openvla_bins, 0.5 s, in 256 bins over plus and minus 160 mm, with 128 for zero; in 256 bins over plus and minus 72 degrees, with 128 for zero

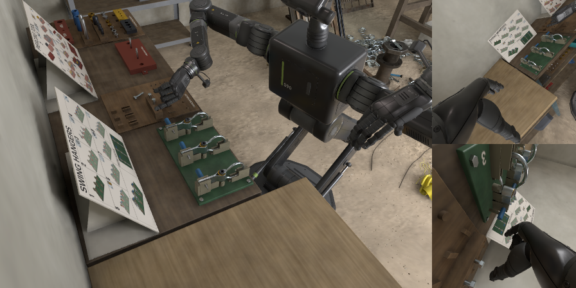R -211 -163 1253, -91 37 18, 15 70 -70, 58, tips 14 -3 125, 16 97 126, 6 43 74, -10 41 64, -22 40 58. L 370 -21 806, -2 71 71, 98 -14 16, 96, tips 15 12 123, 21 -106 124, 4 -106 125, -13 -107 122, -28 -104 102. Base. Camera 861, 2 -71 -71

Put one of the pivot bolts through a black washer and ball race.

128 128 128 128 128 128 193 128 127 128 128 130 128 128 128 128 128 128 129 129 127 130 128 128 128 128 128 128 255 128 128 128 128 128 128 128 128 128 128 128 128 128 128 128 128 128 128
